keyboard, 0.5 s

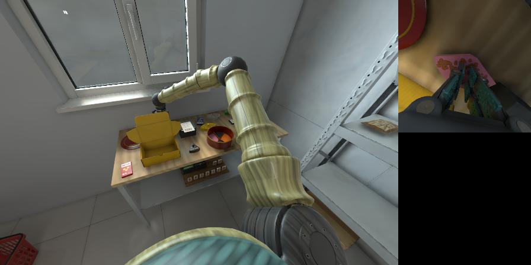R -247 584 766, 0 100 0, 75 0 67, 11. Base. Camera 638, 0 62 78, 100 0 0

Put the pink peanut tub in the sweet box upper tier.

> d35 r85 w5 e12 x11
